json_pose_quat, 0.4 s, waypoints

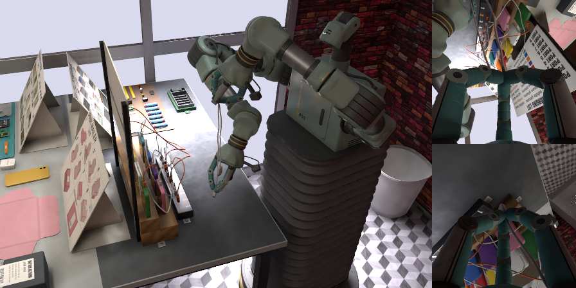R 484 21 164, 50 10 -86, 84 16 51, 1, tips 0 -7 146, 10 5 147, -7 3 147. L 508 46 506, 31 -36 -88, 80 60 4, 0, tips 0 7 134, 7 -4 133, -7 -4 133. Base. Camera 1034 944 1116, -41 -70 -59, -87 49 3
{"right": {"position": [0.484, 0.021, 0.164], "rotation": [0.166, 0.615, 0.743, 0.208], "gripper": 0.001, "thumb": [0.000, -0.007, 0.146], "index": [0.010, 0.005, 0.147], "middle": [-0.007, 0.003, 0.147]}, "left": {"position": [0.508, 0.046, 0.506], "rotation": [0.226, 0.440, 0.864, -0.093], "gripper": 0.000, "thumb": [0.000, 0.007, 0.134], "index": [0.007, -0.004, 0.133], "middle": [-0.007, -0.004, 0.133]}, "base": [0.000, 0.000, 0.000]}

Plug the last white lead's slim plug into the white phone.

{"right": {"position": [0.499, -0.011, 0.192], "rotation": [0.160, 0.639, 0.727, 0.193], "gripper": 0.000, "thumb": [0.000, 0.001, 0.142], "index": [-0.002, -0.001, 0.141], "middle": [0.005, -0.003, 0.140]}, "left": {"position": [0.515, 0.044, 0.487], "rotation": [0.195, 0.352, 0.908, -0.117], "thumb": [0.000, 0.000, 0.129], "index": [-0.002, 0.001, 0.126], "middle": [0.003, 0.001, 0.126]}}
